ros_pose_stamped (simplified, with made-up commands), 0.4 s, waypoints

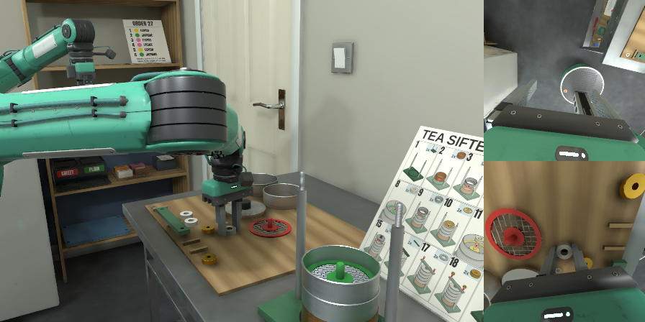R 577 -234 22, 0 0 -100, -99 -13 0, 30. L 389 309 274, 0 0 -100, 0 -100 0, 110. Base. Camera 164 -1005 419, 49 83 -26, 86 -51 -2
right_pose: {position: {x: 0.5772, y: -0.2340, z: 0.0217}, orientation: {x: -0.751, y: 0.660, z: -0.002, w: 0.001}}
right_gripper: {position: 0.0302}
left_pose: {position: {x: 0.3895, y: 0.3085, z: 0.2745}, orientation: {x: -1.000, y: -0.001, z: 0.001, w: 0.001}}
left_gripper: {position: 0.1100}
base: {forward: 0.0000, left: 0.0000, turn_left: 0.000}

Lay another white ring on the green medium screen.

right_pose: {position: {x: 0.5768, y: -0.2350, z: 0.0563}, orientation: {x: -0.751, y: 0.660, z: -0.002, w: 0.001}}
right_gripper: {position: 0.0206}
left_pose: {position: {x: 0.3894, y: 0.3084, z: 0.2745}, orientation: {x: -1.000, y: -0.001, z: 0.001, w: 0.000}}
base: {forward: 0.0000, left: -0.0001, turn_left: 0.000}
